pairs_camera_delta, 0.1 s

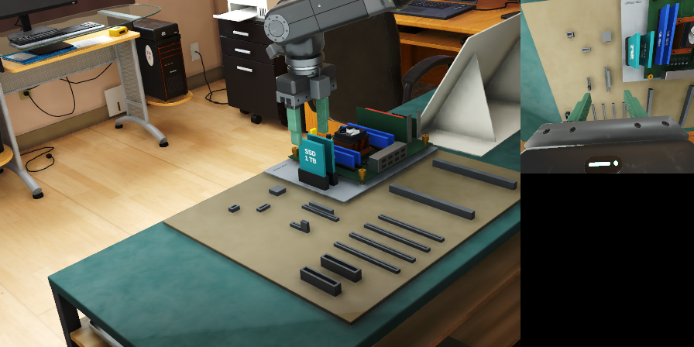R 93 -77 1287, 10 90 43, 74 -36 58, 60. Base. Camera 670, -10 -90 -43

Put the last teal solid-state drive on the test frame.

done
